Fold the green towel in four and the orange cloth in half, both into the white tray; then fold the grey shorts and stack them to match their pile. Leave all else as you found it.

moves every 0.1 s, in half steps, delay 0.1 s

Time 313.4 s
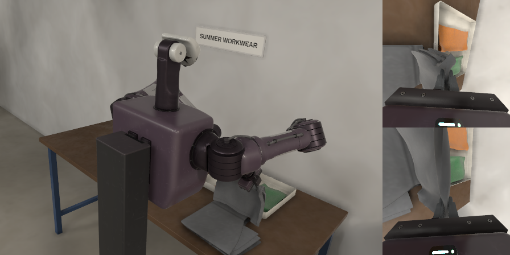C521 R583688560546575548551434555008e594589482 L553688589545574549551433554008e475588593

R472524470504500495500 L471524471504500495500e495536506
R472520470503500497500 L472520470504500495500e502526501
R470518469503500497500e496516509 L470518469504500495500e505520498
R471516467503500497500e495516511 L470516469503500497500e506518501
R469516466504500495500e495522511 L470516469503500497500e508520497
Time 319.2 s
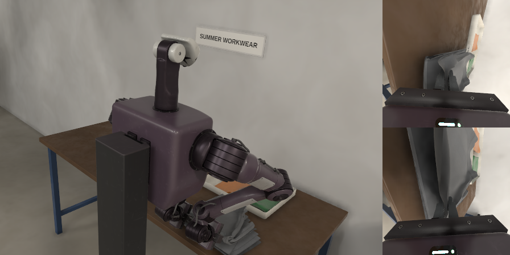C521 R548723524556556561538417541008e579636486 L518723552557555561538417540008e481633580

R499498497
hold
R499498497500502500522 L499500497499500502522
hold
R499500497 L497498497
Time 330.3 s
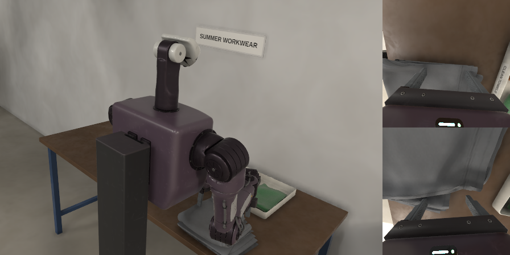C521 R573718546502600492547506588096e537669466 L533719580493600499568506573095e459670534

R500442491516506494500 L495442497510500487500
R502446486519510493506 L492442498511500485507
R503446479519512493500 L489446499512500484500
R504446478520512494507 L487446499512502484503
R502444477519512493500 L486444498512502484500
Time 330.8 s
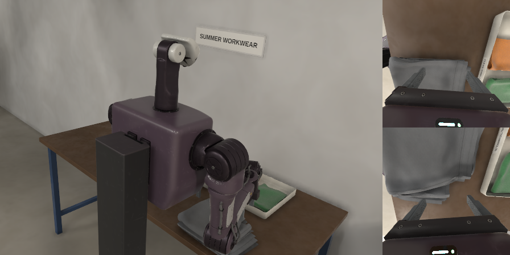C521 R574703542508599510554487583105e532672458 L531703580507599510568488572105e451672531

R499442473517512492500 L485442495511500485500e469502496
R496440471515512491500 L485440491512500488500
R495442469513514491504 L483440485512500488504
R492444470511512490500e514500460 L481444484511500490500
R492450470509510491500 L482450483509500491500
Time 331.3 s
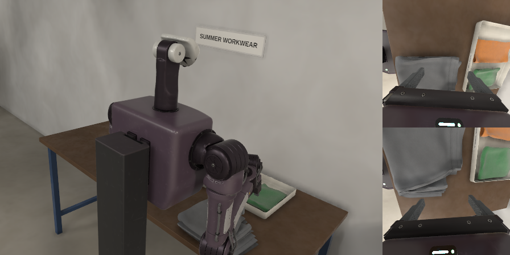C521 R573689535518596521561473574109e530672449 L527689578519596520566473570109e443672531

R491460476507508494500 L484458486508500493500
R492472483506506496500 L489470490506500496500
R495484491 L494486495
hold
hold
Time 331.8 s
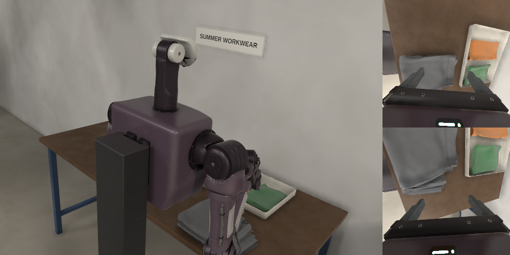C521 R571680531523594525564466569109e532672442 L524680575523594525565466568109e438672532

hold
L499498497
hold
hold
hold
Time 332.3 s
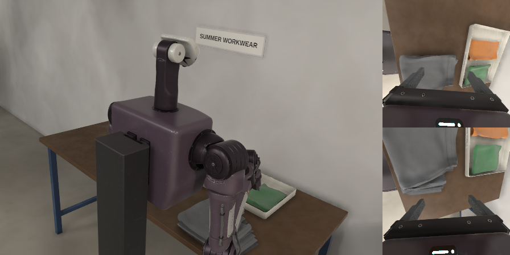C521 R572680531523594525564466569109e532672442 L524681575523594525565466568109e438672532

hold
hold
hold
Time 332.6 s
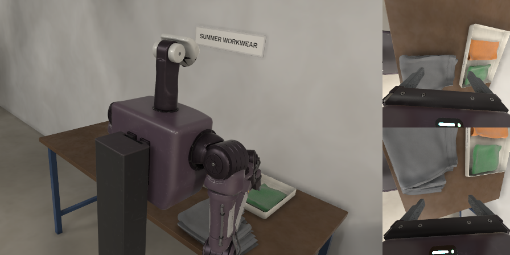C521 R572681531523594525564466569109e532672442 L524681575523594525565466568109e438672532

hold
hold
hold
hold
hold
hold
hold
hold
hold
hold
L498498499
done
